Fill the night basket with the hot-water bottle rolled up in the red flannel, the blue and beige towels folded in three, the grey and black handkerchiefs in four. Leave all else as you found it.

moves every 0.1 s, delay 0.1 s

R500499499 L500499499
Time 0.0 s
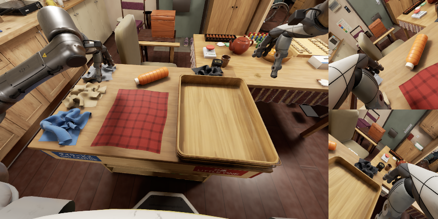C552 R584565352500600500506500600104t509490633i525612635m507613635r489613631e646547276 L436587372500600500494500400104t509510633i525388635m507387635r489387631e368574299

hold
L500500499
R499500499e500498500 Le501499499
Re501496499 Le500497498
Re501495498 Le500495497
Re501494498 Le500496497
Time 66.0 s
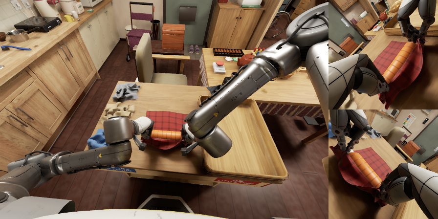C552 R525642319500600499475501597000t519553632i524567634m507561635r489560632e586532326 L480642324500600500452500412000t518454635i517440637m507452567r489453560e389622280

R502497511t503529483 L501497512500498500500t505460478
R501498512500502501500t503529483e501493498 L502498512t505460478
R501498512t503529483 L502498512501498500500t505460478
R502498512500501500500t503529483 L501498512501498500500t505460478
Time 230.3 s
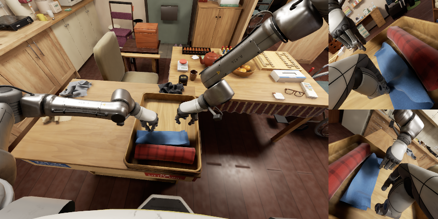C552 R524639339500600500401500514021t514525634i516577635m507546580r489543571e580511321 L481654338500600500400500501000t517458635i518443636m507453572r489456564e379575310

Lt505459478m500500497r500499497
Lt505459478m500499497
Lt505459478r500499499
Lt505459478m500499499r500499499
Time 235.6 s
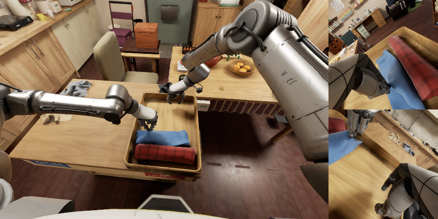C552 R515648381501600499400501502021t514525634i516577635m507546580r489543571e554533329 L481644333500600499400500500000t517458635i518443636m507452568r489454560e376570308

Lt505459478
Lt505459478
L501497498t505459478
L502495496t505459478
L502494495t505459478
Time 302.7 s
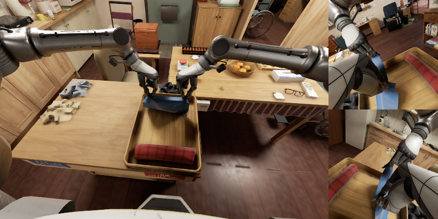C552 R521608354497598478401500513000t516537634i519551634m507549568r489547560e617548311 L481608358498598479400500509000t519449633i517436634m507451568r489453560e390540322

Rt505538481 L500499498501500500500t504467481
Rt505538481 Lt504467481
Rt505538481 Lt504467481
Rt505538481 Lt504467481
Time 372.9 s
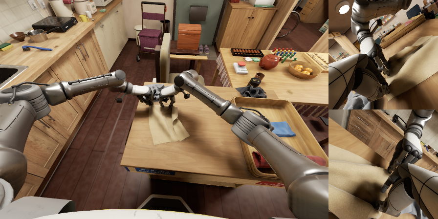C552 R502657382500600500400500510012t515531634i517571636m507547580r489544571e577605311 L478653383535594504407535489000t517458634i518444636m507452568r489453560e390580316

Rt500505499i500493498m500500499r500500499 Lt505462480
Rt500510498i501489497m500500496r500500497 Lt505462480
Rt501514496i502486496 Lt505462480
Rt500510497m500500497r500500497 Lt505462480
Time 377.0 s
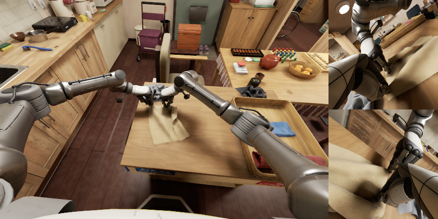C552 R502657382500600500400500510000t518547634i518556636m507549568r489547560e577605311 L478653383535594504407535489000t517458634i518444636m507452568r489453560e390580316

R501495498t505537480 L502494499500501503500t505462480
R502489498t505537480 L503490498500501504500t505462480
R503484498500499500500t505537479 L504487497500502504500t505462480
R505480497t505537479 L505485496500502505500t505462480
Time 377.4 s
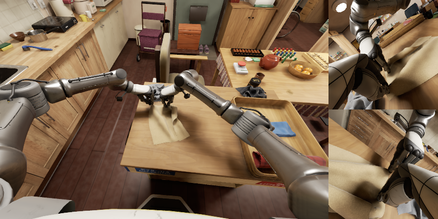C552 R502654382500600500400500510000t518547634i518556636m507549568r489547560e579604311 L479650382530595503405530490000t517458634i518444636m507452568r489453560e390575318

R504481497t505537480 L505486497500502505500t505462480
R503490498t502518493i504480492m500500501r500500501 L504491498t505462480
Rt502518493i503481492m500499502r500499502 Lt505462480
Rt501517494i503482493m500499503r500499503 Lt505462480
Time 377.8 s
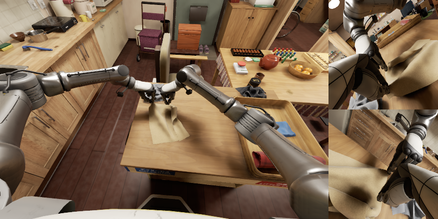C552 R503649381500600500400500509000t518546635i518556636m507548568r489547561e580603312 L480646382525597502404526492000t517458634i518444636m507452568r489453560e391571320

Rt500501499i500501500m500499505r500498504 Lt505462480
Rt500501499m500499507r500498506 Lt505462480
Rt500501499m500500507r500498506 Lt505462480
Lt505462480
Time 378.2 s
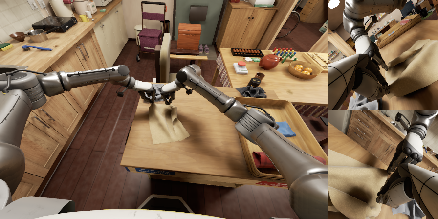C552 R504649381500600500400500509000t517542635i519555635m507547575r489544567e581603311 L480646382526597502404526492000t517458634i518444636m507452568r489453560e391571319

Rm500500503r500500503 Lt505462480
Lt505462480
Lt505462480
Lt505462480
Lt505462480
Lt505462480
Lt505462480
Lt505462480
Rm500500501 Lt505462480
Lt505462480
Lt505462480
Lt505462480
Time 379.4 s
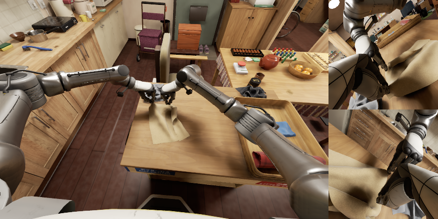C552 R504649381500600500400500509000t517541635i518554635m507547580r489544571e581603311 L480646382526597502404526492000t517458634i518444636m507452568r489453560e391571319

Lt505462480
Lt505462480
Lt505462480
Lt505462480
Lt505462480
Lt505462480
Lt505462480
Lt505462480
Ri500502501 Lt505462480
Lt505462480
Rt501504499 Lt505462480
Rt501506498i501497499m500500499r500500499 L501498499t505462480
R503496498t500502499i500501500 L501495499t505462480
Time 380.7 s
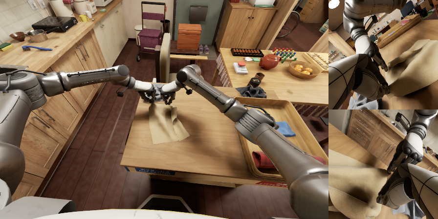C552 R504649381500600500400500509000t517543635i519556636m507547580r489544571e581603311 L480646382526597502404526492000t517458634i518444636m507452568r489453560e391571319

R506493498t499491500i499511501r500499500 L502492498500500501500t505462480
R510490498500501500500t497483499i498519501m499500501r500500501 L503488498500501502500t505462480
R513487498t497483499i498519500 L504484498500501503500t505462480
R516485498500502500500t498490499i498514498 L505480498500501503500t505462480
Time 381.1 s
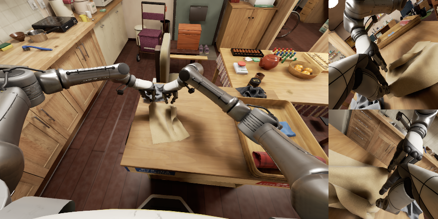C552 R507645381500600500400500510014t515528634i517570637m506547580r489543571e584602311 L481641382523597502403523493000t517458634i518444636m507452568r489453560e391567320

R519483498i499507499 L507477498500501503500t505462480
R521483497500501500500 L508475498500502504500t505462480e508480508
R523484497500502500500 L509474497499502504500t505462480
R523486497 L511474496499501504500t505462480
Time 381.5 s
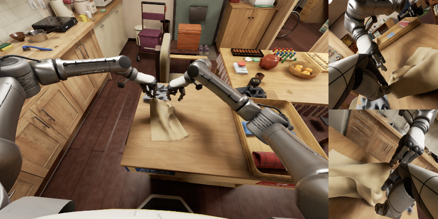C552 R516639380500600501401500513021t514525634i516577636m506547580r489544571e592600309 L484631381518598501402518495000t517458634i518444636m507452568r489453560e392558323

R523487497t500501501 L512475496500501505500t505462480
R523487497500501500500 L513476496500502505500t505462480
R523489496 L515477495500502504500t505462480
R522491495499501500500 L516477495500501504500t505462480e515481508
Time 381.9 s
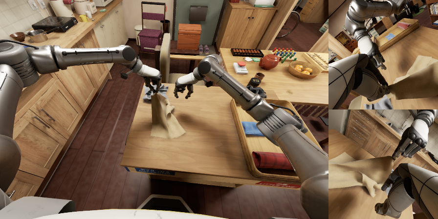C552 R526634379500600501401500514020t514525634i516577636m506547580r489544571e599598307 L489621380511599500401511498000t517459634i518444636m507452568r489453560e396550325

R522491496499501500500 L516477495500501504500t505462480
R522493496500501500500 L516477494500501504500t505462480
R521495496500501500500 L515478494500501503500t505462480
R519497495500501500500 L515478494500500502500t505462481
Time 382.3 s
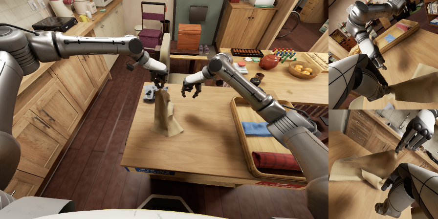C552 R535631378500600500401500516020t514525634i516577636m506547580r489544571e605597304 L495612378506600500400506499000t517459634i518444635m507452568r489453560e401542328

R519499495500501500500 L515478494500500502500t505462481
R519499495500502499500 L515478494500500502500t505462480
R518499495 L515478494500500502500t505462480e515484504
R517499495500501500500 L514478494500500502500t505462480
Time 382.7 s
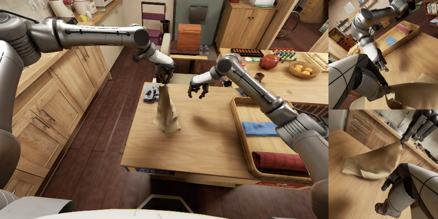C552 R543631377500600501402500518020t514525634i516577636m506547580r489544571e611597300 L502603376503600500400503499000t517459634i518444635m507452568r489453560e405534329

R516499495 L513479493500500502500t505462480
R513499496500501500500 L512482494t505462480
R510499496 L509486495t505462480
R507499496 L506489496t505462480
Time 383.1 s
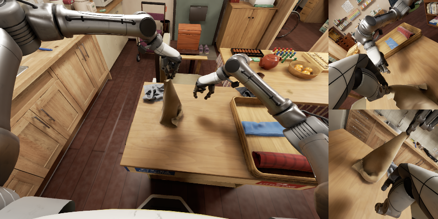C552 R549630375500600501402500519020t514525634i516577636m506547580r489544571e615596297 L507595374501600500400501499000t517459634i518444635m507452568r489453560e409529330

R505499497 L505491496t505462480
R503499498 L503495497500500501500t505462480
Lt505462480
Lt505462480
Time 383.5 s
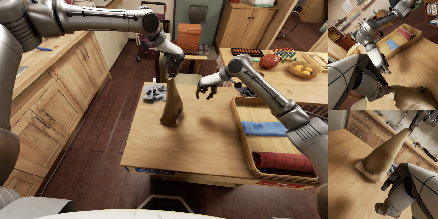C552 R551630375500600501402500519020t514525634i516577636m506547580r489544571e616596296 L509593373500600500400500499000t517459634i518444635m507452568r489453560e410528330

R499499499500501500500 Lt505462480
Lt505462480
Lt505462480
Lt505462480
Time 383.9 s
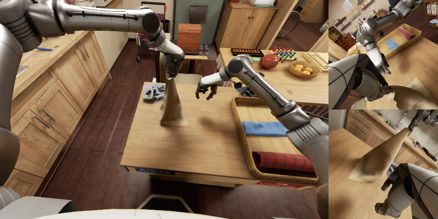C552 R551630375500600500402500520020t514525634i516577636m506547580r489544571e616596296 L509593373500600500400500499000t517459634i518444635m507452568r489453560e410528330

Lt505462480
Lt505462480
Lt505462480
Lt505462480
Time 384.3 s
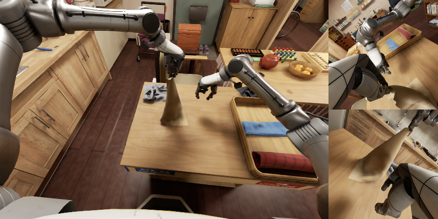C552 R551630375500600500402500520020t514525634i516577636m506547580r489544571e616596296 L509593373500600500400500499000t517459634i518444635m507452568r489453560e410528330

R498499499 Lt505462480
Lt505462480
Lt505462480
Lt505462480
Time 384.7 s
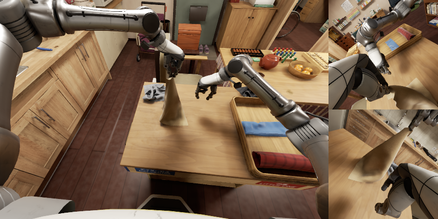C552 R551631375500600500402500520020t514525634i516577636m506547580r489544571e616596296 L509593373500600500400500499000t517459634i518444635m507452568r489453560e410528330

Lt505462480
Lt505462480
Lt505462480
Lt505462480
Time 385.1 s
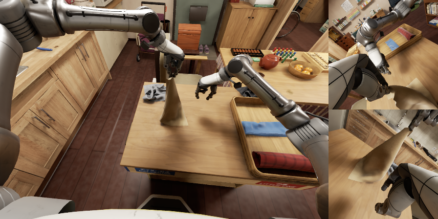C552 R551631375500600500402500520020t514525634i516577636m506547580r489544571e616596296 L509593373500600500400500499000t517459634i518444635m507452568r489453560e410528330

Lt505462480
Lt505462480
Lt505462480
R500499499 L500499497t505462480
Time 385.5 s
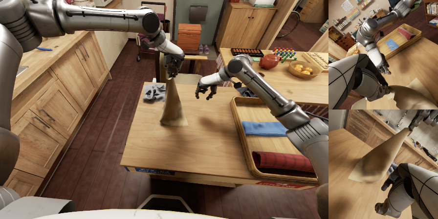C552 R551631375500600500402500520020t514525634i516577636m506547580r489544571e616596296 L509593373500600500400500499000t517459634i518444635m507452568r489453560e410528330

R501499500500499500500 L502500495500501500500t505462480
R502498502500498500500 L505500492501502499500t505462480
R502498503500498500500 L507501490501503499500t505462480
R502499503500498499500 L508502487500504500500t505462480
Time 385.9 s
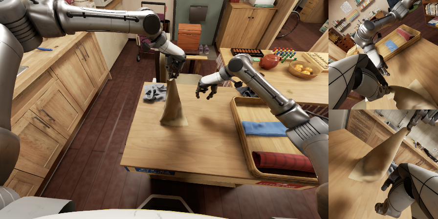C552 R552630376500600500402500518020t514525634i516577636m506547580r489544571e615596297 L511593371500600501400500501000t517459634i518444635m507452568r489453560e411528330

R503499504500497499500 L509503484500504500500t505462480
R504499504499497500500 L508504483500504500500t505462480e506500502
R504499504500497500500 L507505482500505500500t505462480
R503499504500497500500 L506505481500505500500t505462480
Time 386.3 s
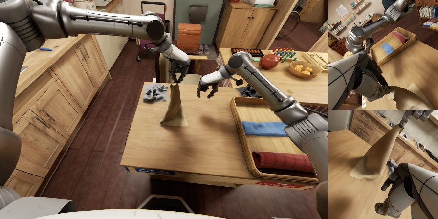C552 R554630378500600500401500513020t514525634i516577636m506547580r489544571e614594299 L515596364500600500400500508000t517459634i518444635m507452568r489453560e413528330

R503499504500496500500 L503506482500504500500t505462480
R503498504500496500500 L502507482500503499500t505462480
R503498503500497500500 L501508481500503499500t505462480
R502499502500497500500 L501508481500503500500t505462480
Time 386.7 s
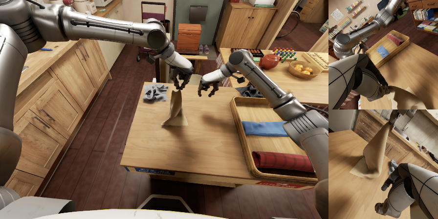C552 R555630380500600499400500508020t514525634i516577636m506547580r489544571e613592301 L516599357501600501401501514000t517459634i518444635m507452568r489453560e412529330

R502499502500497500500 L501509482499503500500t505462480
R502499503501497499500 L500510482500504500500t505462480e501504501
R502499503501497499500 L499510483500504500500t505462480
R501499502500496500500 L499510483500503500500t505462480
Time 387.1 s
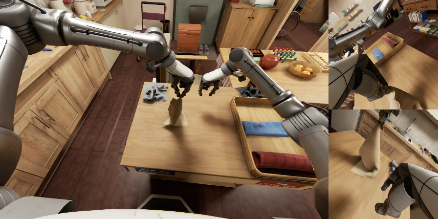C552 R556630382500600500400500503020t514526634i516577636m506547580r489544571e611591303 L517603349500600500402500519000t517458634i518444636m507452568r489453560e412529331

R499498502500496500500 L497511483500503500500t505462480
R498499502500497500500 L495511484500503500500t505462480
R497499502500497500500 L494512485500504500500t505462480
R497499502500497500500 L493513486500504500500t505462480
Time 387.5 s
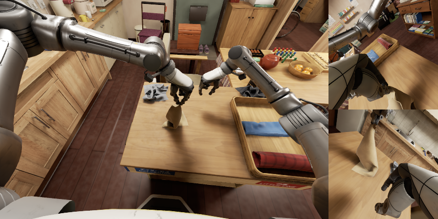C552 R556630383500600500400500498020t514526634i516577636m506547580r489544571e609590306 L515608343500600501403500524000t517458634i518444636m507452568r489453560e410532331

R496498502500497500500 L493513487500503500500t505462480
R496499501500497500500 L492513488500503500500t505462480e497507500
R496499501500497500500 L491514489500503500500t505462480e497508500
R495499502500496500500 L491515490500503500500t505462480e496511500
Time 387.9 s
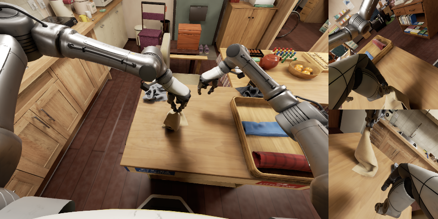C552 R555630384500600499400500493020t514526634i516577636m506547580r489544571e607589308 L512615338500600501404500528000t517458634i518444636m507452568r489453560e408535330

R495499502500496499500 L491515491500503500500t505462480e496512500
R494499502500496499500 L490515493500503500500t505462480e494510499
R494499502501497500500 L489515494500503500500t505462480
R494498502501497500500 L488515494500503500500t505462480
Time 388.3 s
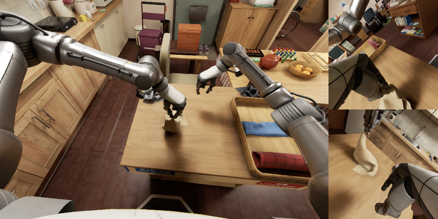C552 R552630386500600500401500487020t514526634i516577636m506547580r489544571e604588310 L508622335500600500405500533000t517458634i518444636m507452568r489453560e405539329

R494498502500497500500 L489513495t505462480
R494499502500497500500 L490512496500502500500t505462480
R495499501500497500500 L491510497t505462480
R496499501500498500500 L493508498500501500500t505462480
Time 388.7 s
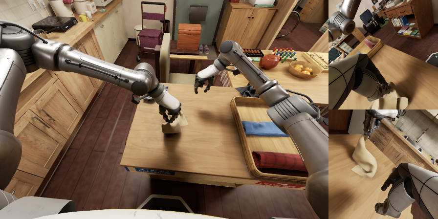C552 R550630387500600499401500483020t514526634i516577636m506547580r489544571e601587312 L504627334500600500406500535000t517458634i518444636m507452568r489453560e402542328

R497499500500498500500 L495506498500501500500t505462480
R498499500 L497503499t505462480
Lt505462480
Lt505462480
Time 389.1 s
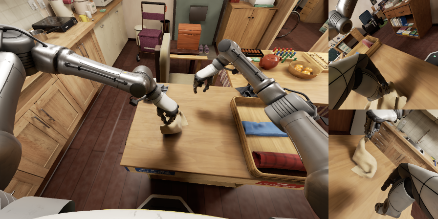C552 R549630387500600499402500481020t514526634i516577636m506547580r489544571e599586313 L502629334500600500407500536000t517458634i518444636m507452568r489453560e401544328

L500499498t505462480
Lt505462480
Lt505462480
Lt505462480
Lt505462480
Lt505462480
R500498497500501500500 L499497500t505462480
R501498495501502500500 L498494502500498500500t505462480
R503499494501503500500 L496490504500497500500t505462480
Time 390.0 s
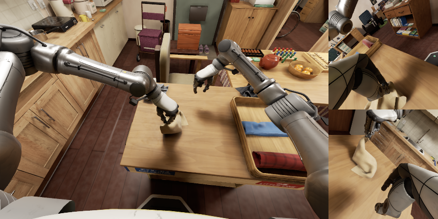C552 R550630387500600500402500482020t514526634i516577636m506547580r489544571e601587312 L502628334500600500406500535000t517458634i518444636m507452568r489453560e401543328

R504499492500504500500 L495486505500496500500t505462480
R503499489500506500500 L494483508500495500500t505462480
R502499487500508500500 L492481512500494501500t505462480e494488496
R501499485500510501500 L491481515500494501500t505462480e495487496
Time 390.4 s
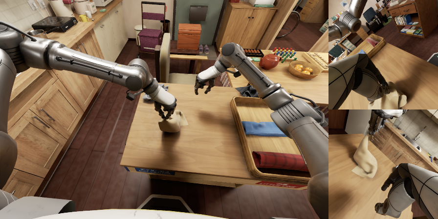C552 R551630383501600500400501491020t514526634i516577636m506547580r489544571e606590308 L499622339500600500404500528000t517458634i518444636m507452568r489453560e397539326

R501499484500511501500 L491482516500494500500t505462480e493489495
R499500482500511500500 L490485517500493500500t505462480
R498500482500512500500 L489487520500493500500t505462480
R495501481500513500500 L490489521500494500500t505462480
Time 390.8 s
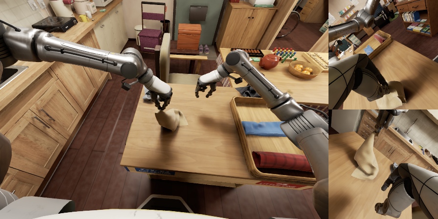C552 R551631376500600500400500509020t514526634i516577636m506547580r489544571e614595300 L495615347500600500402500518000t517459634i518444636m507452568r489453560e394534323

R492502481500513500500 L490491521500495500500t505462480
R490504480500513500500 L490491522501495501500t505462480
R488505480500514501500 L490493522501495501500t505462480
R486505481500514501500 L491494522500495500500t505462480e500500500
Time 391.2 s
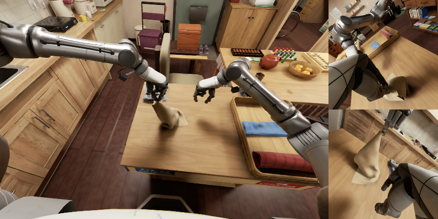C552 R547632368500600500404500529020t514526634i516577636m506547580r489544571e618601291 L490611357500600500401500511000t517459634i518444635m507452568r489453560e392534322

R485506481500514500500 L491496521500495500500t505462480e501502501
R485507482500515500500 L491497520501496500500t505462480e502504502
R484508484500515500500 L492500518501496500500t505462480e502505502
R482510485500514500500 L492501517500496500500t505462480e504504503
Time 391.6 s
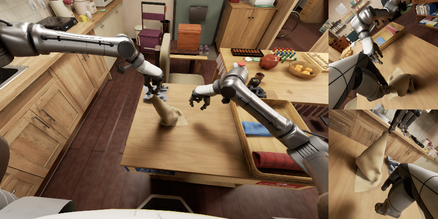C552 R540636361500600500413500550020t514526634i516577636m506547580r489544571e617608285 L487611366500600500400500504000t517459634i518444635m507452568r489453560e392535322

R482510486500513500500 L493503515500497500500t505462480
R484510489500512500500 L494503512501498500500t505462480
R485508491500510500500 L496503509501498500500t505462480
R489506493501507500500 L497502507t505462480
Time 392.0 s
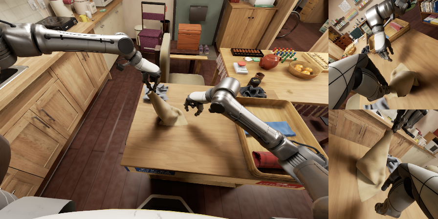C552 R533640356500600500424500565020t514526634i516577636m506547580r489544571e612616281 L484612372500600500400500500000t517459634i518444635m507452568r489453560e393536323

R492505494501505500500 L498502504500499500500t505462480
R495503496500503500500 L499501502t505462480
Lt505462480
L500499499t505462480
